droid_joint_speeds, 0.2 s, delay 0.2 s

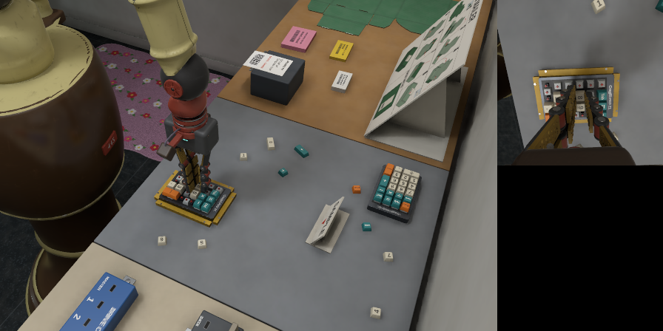R joints 8 14 45 106 0 14 -87, 438 -55 46, 0 0 -100, 98 -18 0, 14. Torso joints 291. Base. Camera 708 -622 779, -18 65 -74, 96 27 0

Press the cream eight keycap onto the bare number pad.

[0.00, -0.03, -0.01, 0.02, 0.00, 0.01, 0.00, 0.79, 0.001, 0.000, 0.000, 0.00]
